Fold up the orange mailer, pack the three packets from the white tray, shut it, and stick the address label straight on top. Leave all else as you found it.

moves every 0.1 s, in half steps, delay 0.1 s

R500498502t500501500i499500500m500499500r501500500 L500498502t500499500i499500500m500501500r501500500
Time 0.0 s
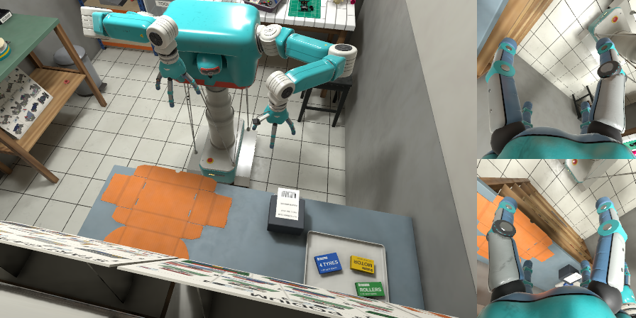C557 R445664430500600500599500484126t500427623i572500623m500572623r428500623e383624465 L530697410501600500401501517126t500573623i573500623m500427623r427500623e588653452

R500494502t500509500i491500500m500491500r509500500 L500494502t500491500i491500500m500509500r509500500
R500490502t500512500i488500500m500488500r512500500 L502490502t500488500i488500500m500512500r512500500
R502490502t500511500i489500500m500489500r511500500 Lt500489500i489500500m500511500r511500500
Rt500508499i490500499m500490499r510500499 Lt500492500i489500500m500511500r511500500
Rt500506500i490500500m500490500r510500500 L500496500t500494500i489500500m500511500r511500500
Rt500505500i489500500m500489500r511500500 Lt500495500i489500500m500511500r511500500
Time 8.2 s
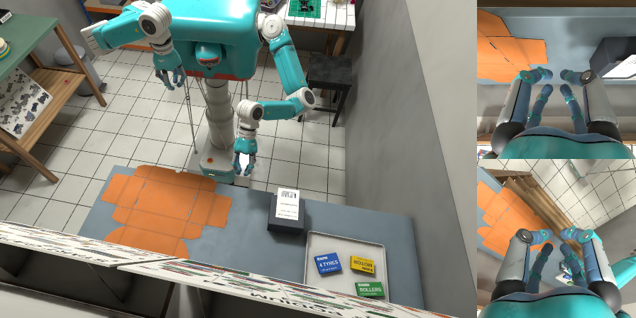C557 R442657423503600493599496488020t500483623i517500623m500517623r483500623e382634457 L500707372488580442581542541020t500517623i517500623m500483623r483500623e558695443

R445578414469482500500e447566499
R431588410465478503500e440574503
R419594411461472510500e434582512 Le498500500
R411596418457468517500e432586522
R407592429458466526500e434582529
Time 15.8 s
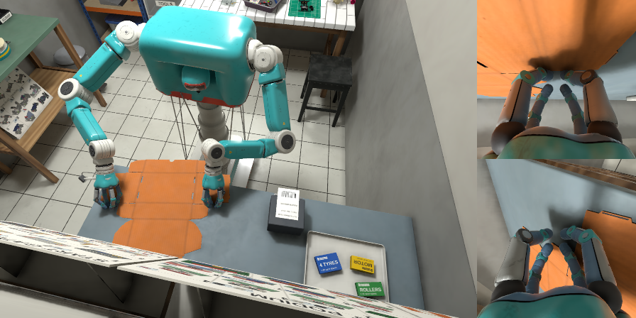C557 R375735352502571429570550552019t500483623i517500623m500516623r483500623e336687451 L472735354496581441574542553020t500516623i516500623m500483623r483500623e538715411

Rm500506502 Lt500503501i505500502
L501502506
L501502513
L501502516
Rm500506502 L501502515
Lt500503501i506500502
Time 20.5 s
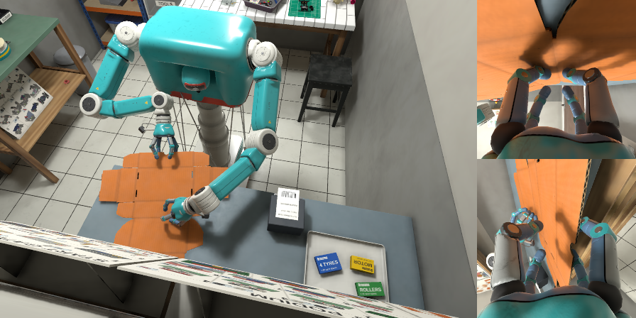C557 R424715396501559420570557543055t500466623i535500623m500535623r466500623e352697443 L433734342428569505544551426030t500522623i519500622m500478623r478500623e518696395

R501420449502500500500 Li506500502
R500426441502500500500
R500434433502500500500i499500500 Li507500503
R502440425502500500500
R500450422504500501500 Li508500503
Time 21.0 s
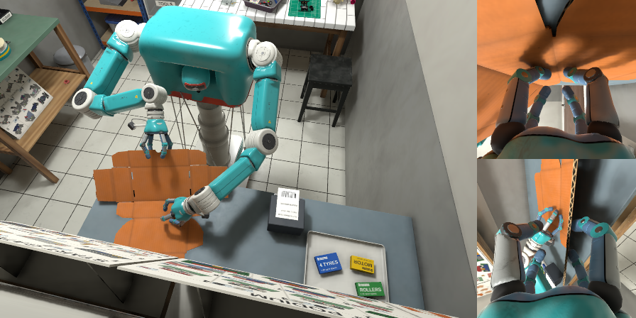C557 R424697381501561421570556545055t500466623i535500623m500535623r466500623e356684434 L432733342428569505545551426031t500523624i519500623m500478623r478500623e518696395

R501460420508500500500
R500470416508500500500 Lt500502500i509500502
R500478416508500500500i498500500 Lt500501500
R500488416508500500500m500498501 Li510500502
R502494416506500499500 Li510500503
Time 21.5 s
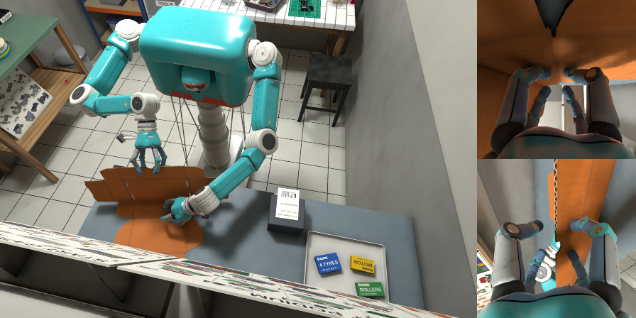C557 R425689359501568426570552549055t500466623i535500623m500535623r466500623e363674428 L432734342428569505545551426031t500523623i520500622m500478623r478500623e518696395

R500498434504500499500
R500500461504500501500i499500500
R499498496500500500500i501500500 Lt500501501i509500503
R500496527496500501500m500497499
R500496559494500501500 Li509500503
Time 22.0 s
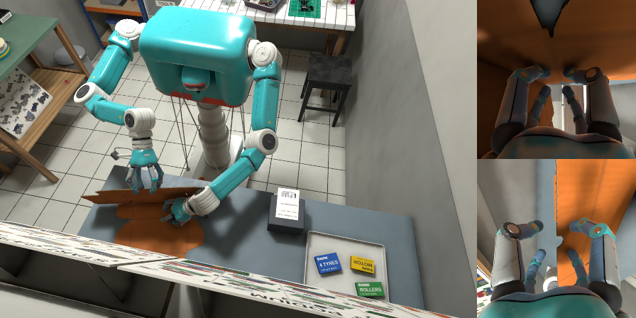C557 R425689348502570429570550551055t500466623i533500623m500535624r466500623e367672427 L432734342428569504544551426030t500522623i521500623m500478623r478500623e518696395

R498502584494502499500
R499510590494502499500 Li510500502
R499520590494500501500 L503504505
R500530588494500501500 L507492508500498498500
R499536580 L512478509501494496500
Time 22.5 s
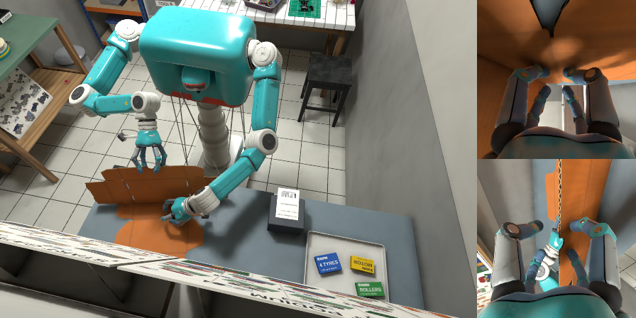C557 R424693372501565424570554547053t500466623i534500623m500533623r466500623e357680432 L433733343428570504545551427031t500523624i525500624m500478623r478500623e519697395

R501534564498500500500 L520456512501484494500t500499500i505500501
R500530549m500501500 L527440516503472488500i495500499
R501528541 L532428521504460480500t500499499i492500498
R500530537 L534422524507452477500
R500526531 L531426525507450475500
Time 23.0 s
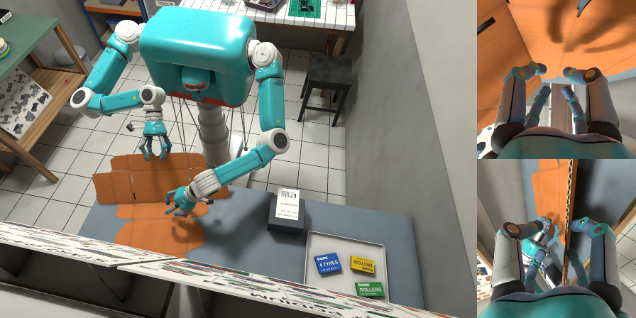C557 R424701385502564423570554547054t500466623i534500623m500534623r466500623e354687437 L440720346438578489567546442030t500522623i525500624m500478623r478500623e531692393

R500524527 L528438531508452473500
R501522523 L514462538507464475500
R501524523 L498488547509478477500i499500500
R500534527498500500500e498532518 L482512553510488480500
R500546531 L475528558512496480500
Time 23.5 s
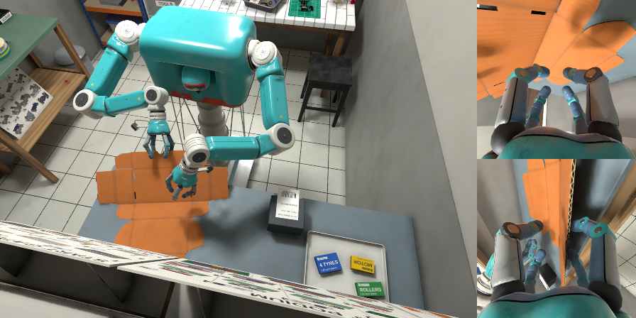C557 R424709391501564423570554546054t500466623i534500623m500534623r466500623e353693440 L444710356463590478591530471030t500522623i522500623m500478623r478500623e527685390

R502552531498500502500 L475538552510500484500
R500554529496500501500 L477544540506500489500
R501556523 L482550527503500495500
R500558518498500500500 L484552519
R501552513496500499500 L487544512
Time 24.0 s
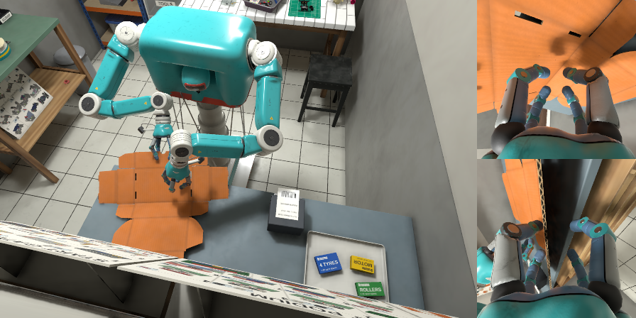C557 R424725398501562421570556545054t500466623i534500623m500534623r466500623e352702447 L438723367473595484594522474030t500522623i522500623m500478623r478500623e520690392

R500544510496500499500 L490534508
R499542506496500501500 L495518505
R499540504496500501500
R501524504496500499500
hold
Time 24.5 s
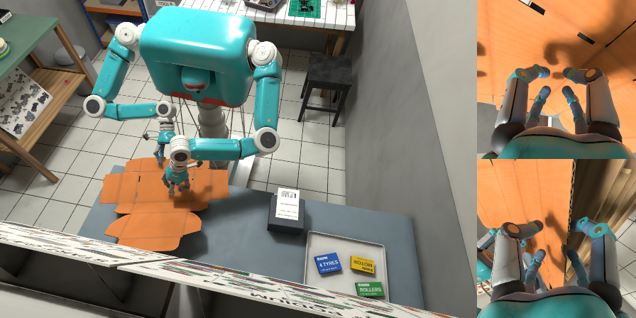C557 R424737400501559419570557543054t500466623i534500623m500534623r466500623e351707452 L436729368473595484594522474030t500522623i522500623m500478623r478500623e519693393

hold
hold
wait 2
R500496500
hold
hold
